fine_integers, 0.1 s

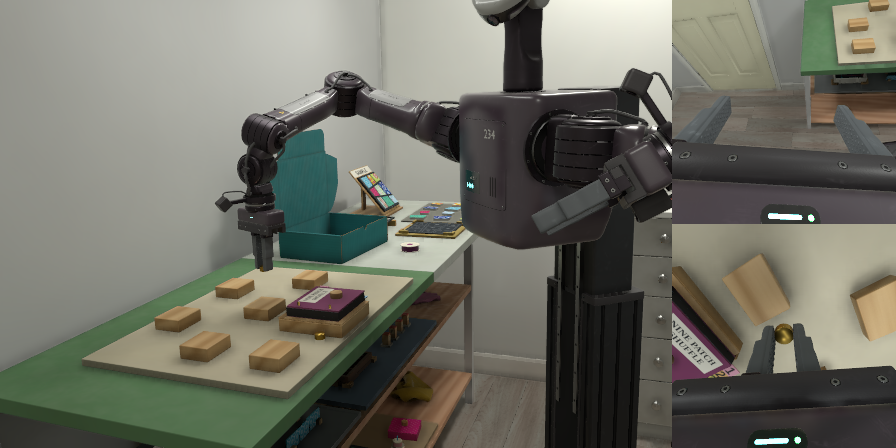R 507 -285 114, 0 0 -100, 44 -90 0, 19. L 319 501 332, 76 -42 -49, -58 -78 -23, 110. Base. Camera 738 1137 491, -26 -94 -20, -96 28 -5
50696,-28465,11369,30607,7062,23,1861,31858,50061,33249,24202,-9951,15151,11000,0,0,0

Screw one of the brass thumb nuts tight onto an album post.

50394,-27241,11403,29969,9503,51,0,31873,50059,33232,24201,-9963,15161,11000,-31,-3,5
